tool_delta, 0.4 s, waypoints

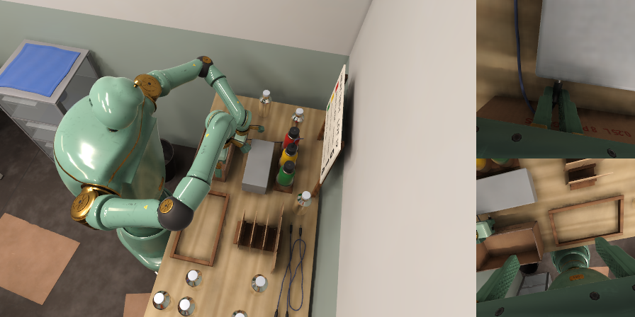R -35 982 563, 0 100 0, -18 0 -98, 110. L 50 1302 826, 5 100 -2, -27 -1 -96, 11. Base. Camera 1355, 2 87 50, 100 -2 0

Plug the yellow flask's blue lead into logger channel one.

R500500500 L500502506501500492490 B500500500
